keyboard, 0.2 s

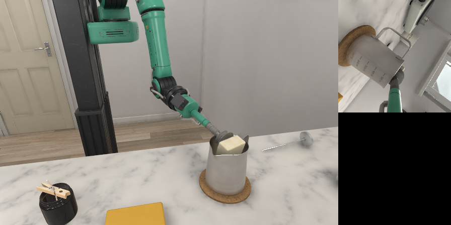R 116 243 370, 51 20 -84, 63 -75 20, 40. Camera 360, -1 42 91, 100 3 0

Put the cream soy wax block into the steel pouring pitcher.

> d1 r3 s2
